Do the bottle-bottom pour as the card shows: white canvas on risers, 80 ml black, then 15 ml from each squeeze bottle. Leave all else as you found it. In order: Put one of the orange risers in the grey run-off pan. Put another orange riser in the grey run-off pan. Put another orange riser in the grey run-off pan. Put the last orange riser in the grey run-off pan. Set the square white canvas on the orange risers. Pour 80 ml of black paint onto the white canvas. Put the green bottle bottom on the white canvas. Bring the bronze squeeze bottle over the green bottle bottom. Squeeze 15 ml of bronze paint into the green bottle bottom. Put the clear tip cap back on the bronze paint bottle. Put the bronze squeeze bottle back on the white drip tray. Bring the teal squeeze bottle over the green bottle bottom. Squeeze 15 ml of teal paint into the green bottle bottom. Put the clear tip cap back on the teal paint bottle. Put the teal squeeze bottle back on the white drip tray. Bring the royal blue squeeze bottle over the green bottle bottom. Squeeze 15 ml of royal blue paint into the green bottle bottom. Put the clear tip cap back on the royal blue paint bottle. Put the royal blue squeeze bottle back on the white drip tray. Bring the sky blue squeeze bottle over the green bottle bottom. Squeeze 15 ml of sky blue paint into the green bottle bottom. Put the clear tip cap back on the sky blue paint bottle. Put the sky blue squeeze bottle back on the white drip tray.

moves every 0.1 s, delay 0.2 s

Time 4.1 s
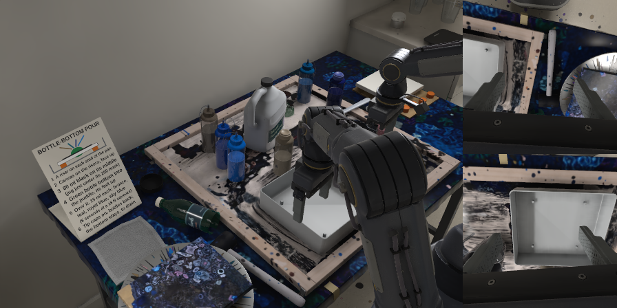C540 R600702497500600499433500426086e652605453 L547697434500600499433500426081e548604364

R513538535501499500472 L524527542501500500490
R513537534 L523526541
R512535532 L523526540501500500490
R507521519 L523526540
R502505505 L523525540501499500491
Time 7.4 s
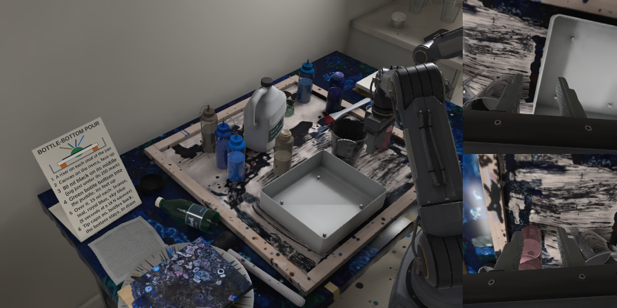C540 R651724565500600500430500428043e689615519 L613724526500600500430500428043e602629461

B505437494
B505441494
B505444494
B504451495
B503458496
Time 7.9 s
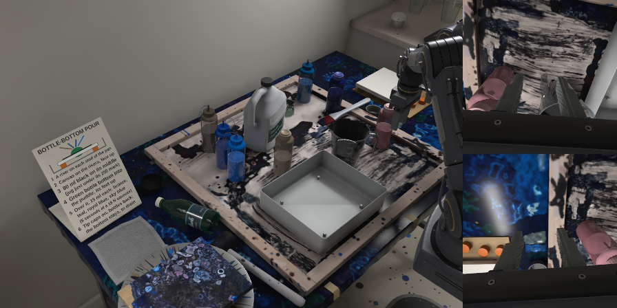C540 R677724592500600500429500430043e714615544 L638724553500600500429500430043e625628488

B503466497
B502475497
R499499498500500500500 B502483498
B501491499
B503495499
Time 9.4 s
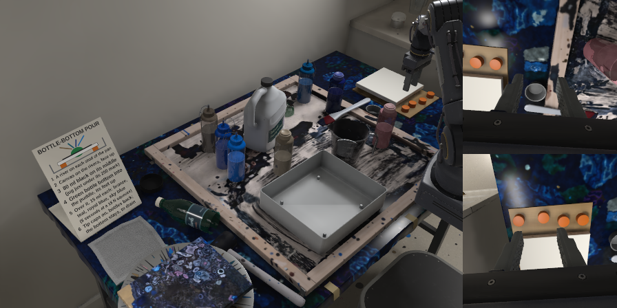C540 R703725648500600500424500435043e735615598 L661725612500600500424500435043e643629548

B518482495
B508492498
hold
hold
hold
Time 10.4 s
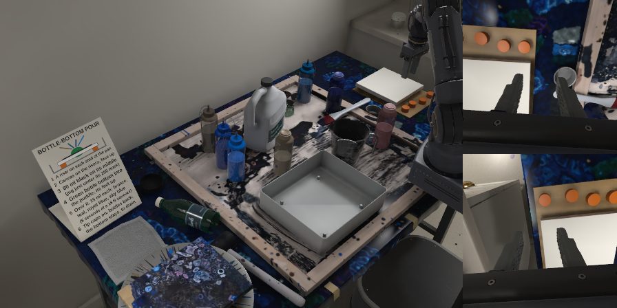C540 R707730661500600500423500436043e736618613 L666728627500600500419500442043e645632563

R500543493501499500500 L509531503500518500500
R499542493 L508531504501518500500
R499537495 L508531503501517500500
R500534496 L508532504500518500500
R500526497 L508531503500517500500
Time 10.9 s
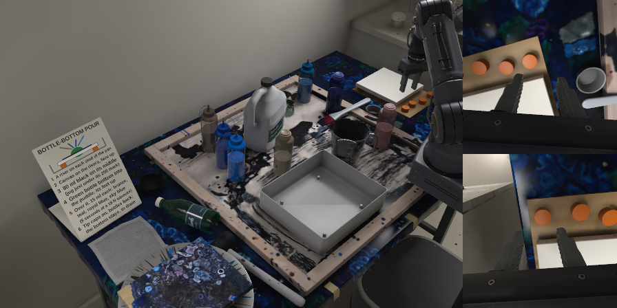C540 R707756658500600500424500435043e730630625 L671747630500600500403500475043e646644570

R500520497500499500500 L507532503501515500500
R500514498 L504527502501510500500
R500512499 L502523500500505500500
L501518499
R500501499 L500514498
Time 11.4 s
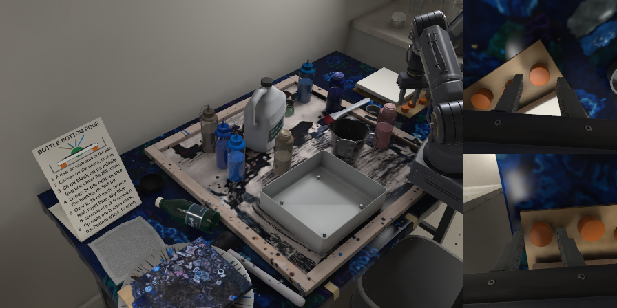C540 R707767658500600500425500434043e727637630 L674763632500600500400500498043e649657576

R500499499 L499507499
hold
hold
R500499499500500500472 L500499499500500500472
hold
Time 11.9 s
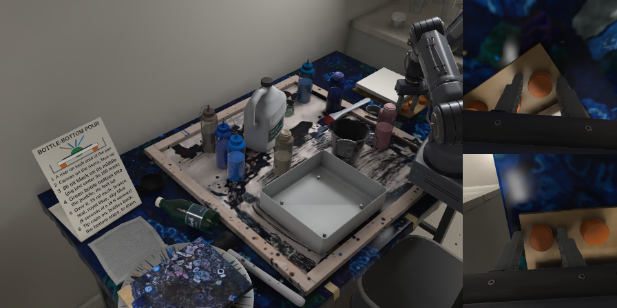C540 R707768658500600500425500434043e727638630 L674768632500600500400500498043e649659576

hold
hold
hold
hold
R499496498 L500496498
R499485498 L500485498
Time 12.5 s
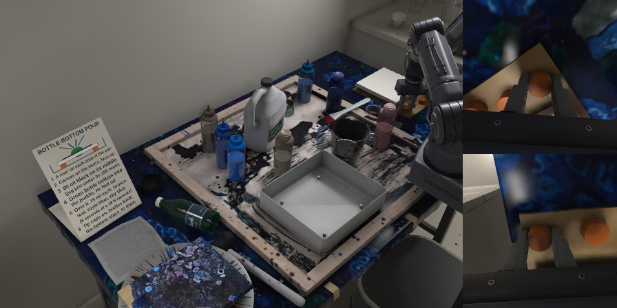C540 R707768658500600500425500434029e727638630 L674768632500600499400500498029e649660576

R497472497 L497472497
R488468491500501500500 L487468492
R477470483500502500500 L475470485500498500500
R467477477500503500500 L464477479500497500500
R461482474500503500500 L459482476500497500500
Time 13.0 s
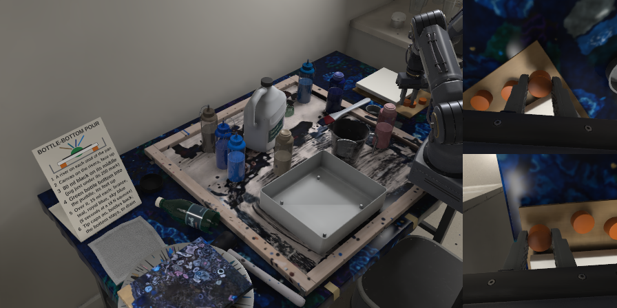C540 R702755654500600500424500435029e726628623 L668755629500600500400500497029e644648572

R458484471500503500500 L456484475500496500500
R459484471500503500500 L456485475500496500500e468479481
R458484471500503500500 L455484474499497500500
R458485471500504500500 L456484474499497500500
R458485471500504500500e479494486 L456485474500496500500
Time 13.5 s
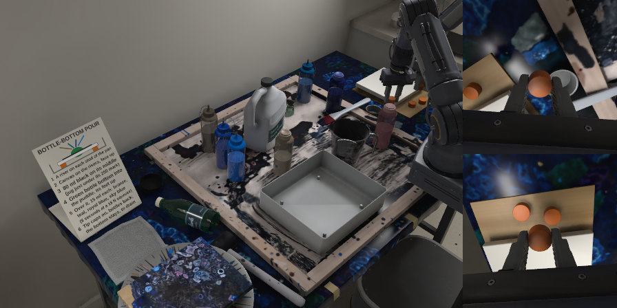C540 R680746640500600500420500440029e713621615 L645746617500600500400500491029e627634562

R459484471500503500500 L456485474500496500500
R459484472500503500500 L456484474500497500500
R458484471500503500500 L455484474500497501500
R459485471500503500500 L457485475500496501500
R459485471500503501500 L456484475499496500500
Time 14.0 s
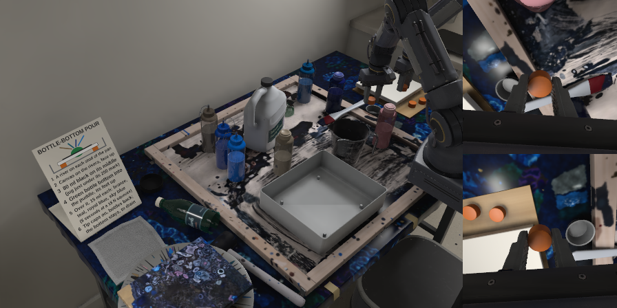C540 R660739626501600500417501445029e701617606 L624739604501600500401501485029e614625547

R459485472500503501500 L456484475499497500500
R458485472500503500500 L456485474500497500500
R459485472500503500500 L457485474500496500500
R459484471500503501500 L456484475500496500500
R459484471500503501500 L456484475500496500500
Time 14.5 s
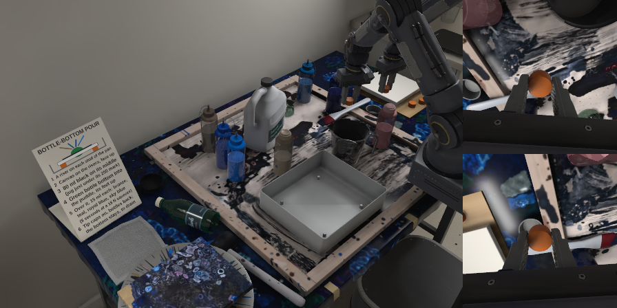C540 R637731611501600500413501450029e689617597 L600731591500600500402500478029e604620531

R459485472500503500500 L457484475500497501500
R459485472500503500500 L457484475500497501500
R459485472500504500500 L456484475500496500500
R460485472500504501500 L458485475499496500500
R459484472499503501500 L457484475499497501500
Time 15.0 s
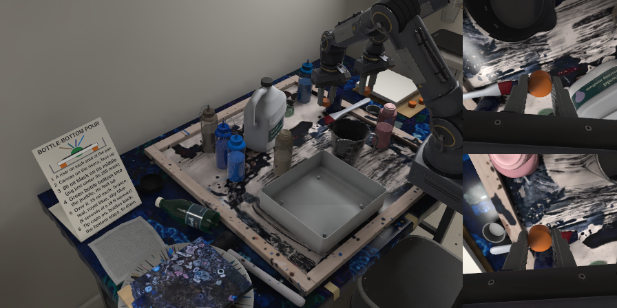C540 R614723596501600500411501455029e677620587 L575723578500600500404500472029e599617518

R460485473500503500500 L458485476500497500500
R460485472500503500500 L457484476500496500500
R460485472500503501500 L457485475500496501500
R464486475500503501500 L462486477500497501500
R479491484 L477491486
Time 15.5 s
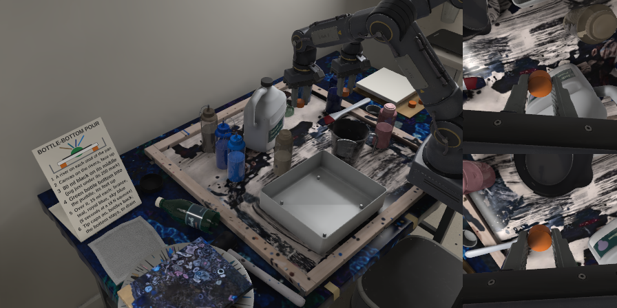C540 R591715581501600500408501461029e663630576 L551715564501600500406501465029e594619510

L493496495
R501498501
R502499501
hold
L501499500
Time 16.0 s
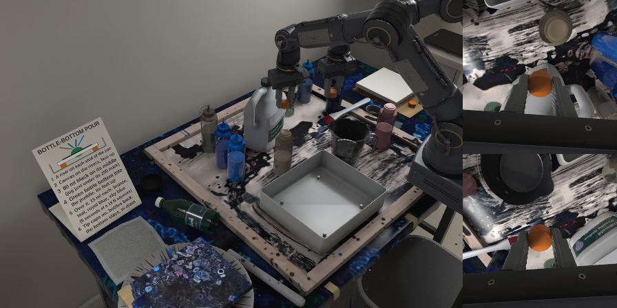C540 R583712576500600500407500463029e659634573 L543712560500600500407500464029e593620509

hold
hold
hold
R502500500 B499500504
B499500517
R502499500 B498500534
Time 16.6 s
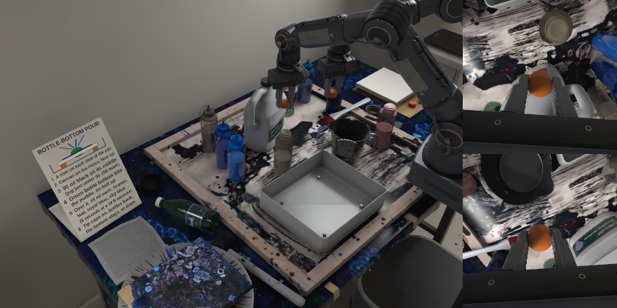C540 R583712575500600500407500463029e659634573 L542712559500600500407500463029e593620508

B497500550
B495499560
B495499564
B495499565
B496500557
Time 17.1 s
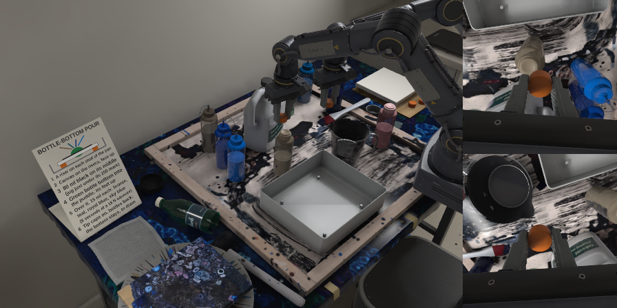C540 R575712551501600500416500446029e650634564 L538712528500600500416500446029e597620488

B497500547
B498500531
B499500513
hold
hold
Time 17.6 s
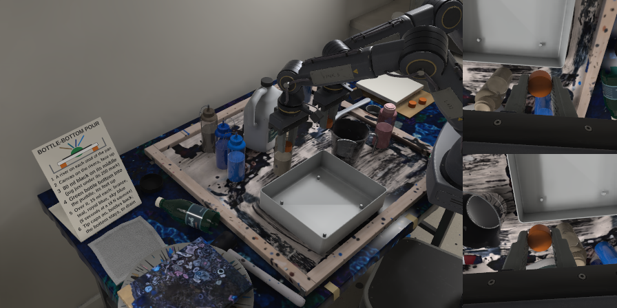C540 R572712532501600500425501434029e645634555 L539712504500600500424500435029e603620473

hold
hold
R502520500 L502520500
R501541500 L501541500
R500550501 L500550500
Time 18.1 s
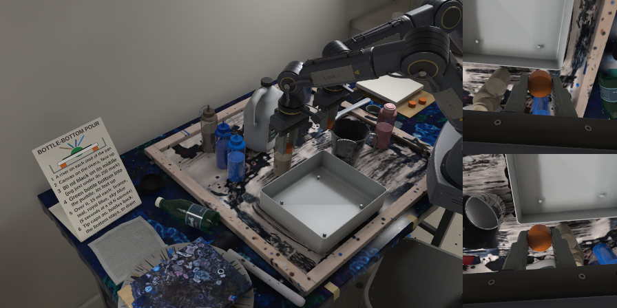C540 R572715532500600500425500434029e644635555 L539715504500600500424500435029e602621473

R500548501 L501548501
R502548500 L502548500
R502544499500500501500 L502545499
R501528500 L502529500
hold
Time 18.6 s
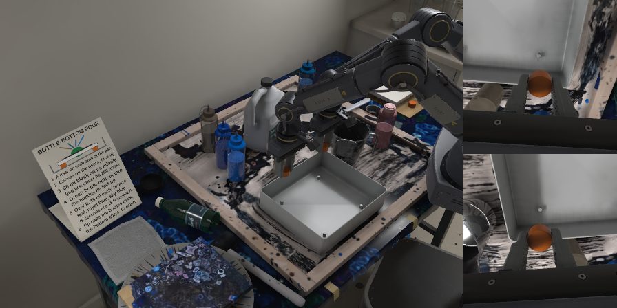C540 R572740532501600500425501434029e638646554 L539740504500600500424500435029e592632477

R502498501
hold
hold
hold
hold
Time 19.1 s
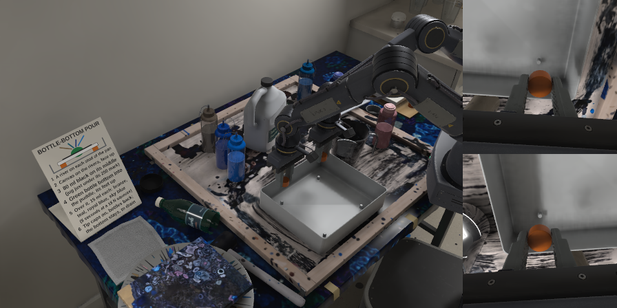C540 R572745532500600500424500434029e637647554 L539745504500600500424500435029e591633477

R501498500 L502499501
hold
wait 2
R502514501 L501513501
R502529501 L501528501
R501534501 L501533500
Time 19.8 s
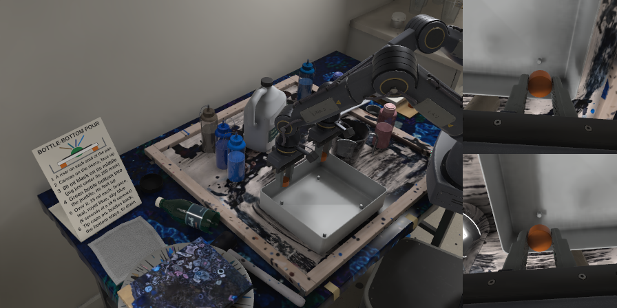C540 R572749533500600500424500434029e637648554 L539749504500600500424500435029e590635478

R501530500 L501529500
R502524500 L502523500
R502517500 L502516500
R502511500 L501510500
R501508500 L501507500
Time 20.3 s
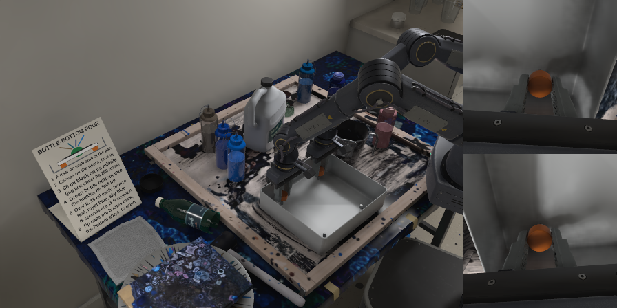C540 R572763532500600500424500434029e633658552 L539762504500600500424500435029e585644480

R501506501 L501507501
R501506501 L501506501
R501506500 L501506500
R502506500 L502506500
R502504500
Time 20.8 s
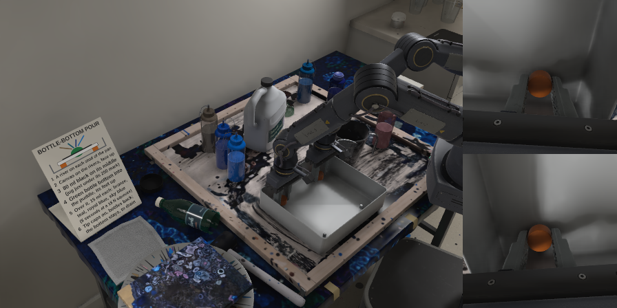C540 R572766533500600500424500434029e633661552 L539766504500600500424500435029e584647481

L501500500
hold
hold
R501500500500500500514 L501499500500500500514
hold
hold
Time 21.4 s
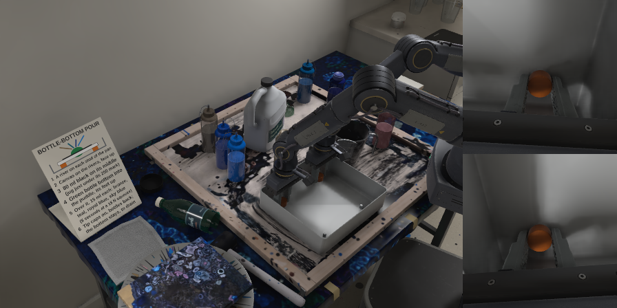C540 R572767533500600500424500434029e632662552 L539767504500600500424500435029e583647481

hold
hold
hold
R502495501 L501495501
R502487500 L501487501
R501474500 L502474500
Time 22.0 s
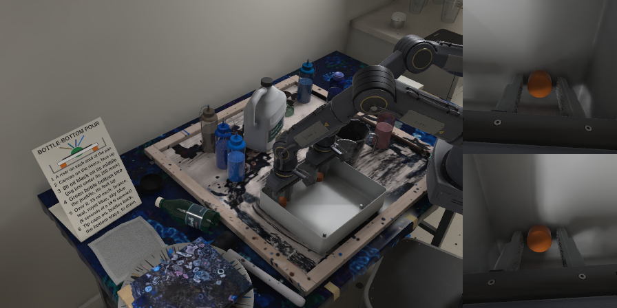C540 R572767532500600500424500434043e632661552 L539767504500600500424500435043e583647481

R501459500 L502460500
R501449500 L501449500
R502445500 L501445501
R504447502 L503447502
R505447506 L505447505
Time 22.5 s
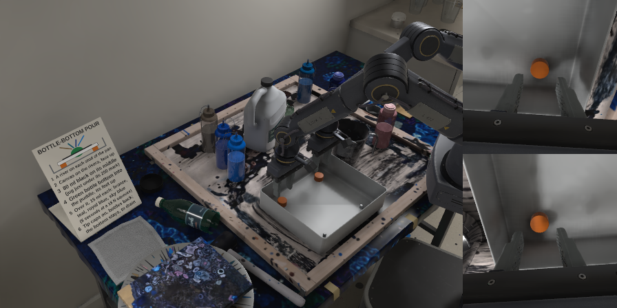C540 R572748532500600500424500434043e637647553 L539748504500600500424500435043e591633478

R512457516500499500500 L513457514500499500500
R522470529500498500500 L524470525500497500500
R529484540500497500500 L532483534500497500500
R532493544500496500500e519475532 L534493537500497500500
R533498544500497499500e519479532 L534498537500497500500
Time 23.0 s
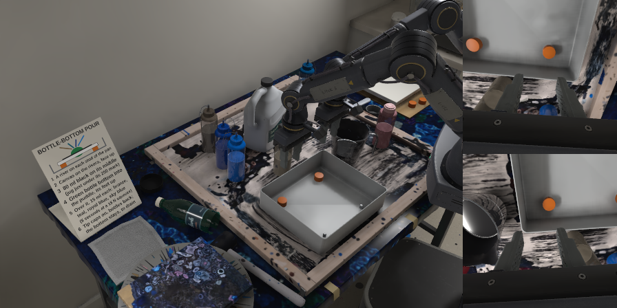C540 R579726541500600500426500433043e647629562 L546726512500600500426500433043e602621479

R533499544500497499500e520482530 L534499537500496500500
R532499543501497500500e521484528 L534499536500496500500
R533499545501497500500e522485527 L535499537500497500500
R533499544500497500500 L534499537500497500500
R532500543500496500500 L534500536500497499500
